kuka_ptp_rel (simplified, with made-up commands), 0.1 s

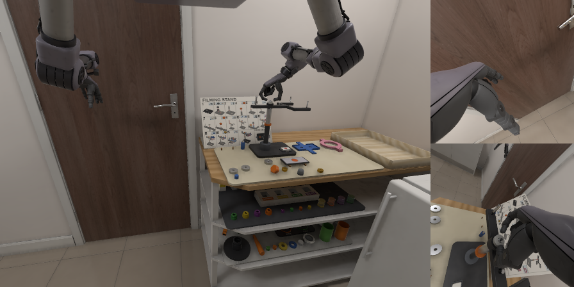R joints 7 43 93 74 -79 -58, 455 -420 282, 0 0 -100, 50 86 0, 16, tips 15 24 109, 23 66 109, 5 45 63, -12 43 55, -28 40 51. L joints 21 21 79 22 -64 -4, 592 425 272, 0 0 -100, -100 0 0, 96, tips 15 12 123, 26 -105 124, 5 -106 125, -16 -106 122, -40 -102 103. Torso joints 788. Base. Camera -476 45 471, 90 -18 -38, -20 -98 1

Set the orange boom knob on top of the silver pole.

R: PTP_REL {A1 -0.03, A2 2.17, A3 2.29, A4 1.72, A5 -0.25, A6 2.31}
R: GRIP(22.8)
R: SET_thumb({thumb_x -0.4, thumb_y 1.2, thumb_z -0.1})
R: SET_middle({middle_x 0.0, middle_y -0.6, middle_z 2.2})
R: SET_ring({ring_x 0.0, ring_y -0.1, ring_z 1.7})
R: SET_little({little_x 0.0, little_y -0.1, little_z 1.1})
